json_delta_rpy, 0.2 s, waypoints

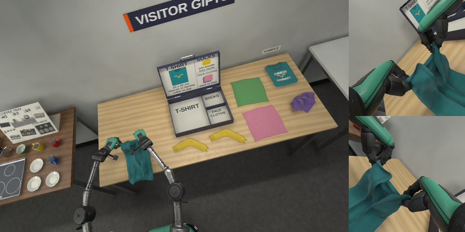R 799 -81 974, 23 12 -97, 87 41 26, 0, tips 16 38 125, 23 52 126, 6 52 127, -13 47 122, -28 49 109. L 796 69 976, 24 -12 -96, -86 43 -27, 1, tips 15 -37 125, 21 -52 126, 4 -53 127, -13 -47 122, -27 -49 109. Base. Camera 184 -420 2270, 48 4 -87, -21 -97 -16

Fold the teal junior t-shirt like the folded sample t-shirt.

{"right": {"position": {"x": -11.7, "y": -0.2, "z": 3.0}, "rotation": {"roll": 0.1, "pitch": -0.2, "yaw": 0.0}, "thumb": {"thumb_x": 3.5, "thumb_y": 33.6, "thumb_z": -16.6}, "index": {"index_x": -3.8, "index_y": -20.1, "index_z": -9.1}, "middle": {"middle_x": -0.5, "middle_y": -11.8, "middle_z": -6.3}, "ring": {"ring_x": 0.0, "ring_y": 0.2, "ring_z": 0.0}, "little": {"little_x": 0.2, "little_y": 0.7, "little_z": 0.0}}, "left": {"position": {"x": -11.4, "y": -0.1, "z": 2.8}, "grip": 0.00, "thumb": {"thumb_x": 4.2, "thumb_y": -34.6, "thumb_z": -16.4}, "index": {"index_x": -1.5, "index_y": 22.0, "index_z": -10.0}, "middle": {"middle_x": 1.1, "middle_y": 12.0, "middle_z": -6.3}, "ring": {"ring_x": 0.0, "ring_y": 0.1, "ring_z": 0.0}, "little": {"little_x": -0.2, "little_y": -0.5, "little_z": 0.5}}, "base": {"forward": 0.7, "left": 0.0, "turn_left": 0.0}}
